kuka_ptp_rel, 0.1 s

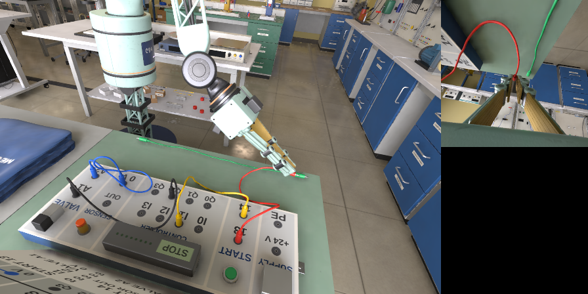R joints 46 66 87 118 34 26, 896 -659 869, 78 -10 -62, 7 100 -7, 11. Torso joints 226. Camera 808 -1166 1279, -15 78 -61, 97 25 8

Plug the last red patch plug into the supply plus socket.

PTP_REL {A1 -0.05, A2 -0.79, A3 -0.96, A4 -5.45, A5 -1.88, A6 2.14}
GRIP(5.6)
